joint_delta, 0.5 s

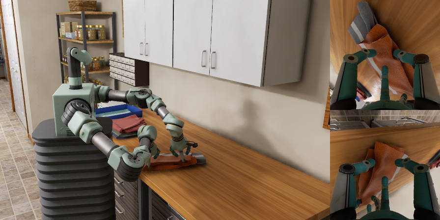R joints 56 46 -69 129 -132 80 151, 388 -74 48, 9 54 -84, 10 83 55, 52, tips 0 -34 146, 29 17 146, -30 17 146. L joints 93 -21 -118 51 -125 106 -56, 566 -79 62, 25 41 -88, -1 -91 -42, 46, tips 0 31 146, 27 -15 146, -27 -16 146. Torso joints 478. Base. Camera 243 -1589 765, 14 95 -28, 99 -15 1

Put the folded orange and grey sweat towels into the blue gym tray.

R506516509508517503493498t500501500i499499500m501500500 L507490501487506507489499t500500500i499500500m501500500 B500500500
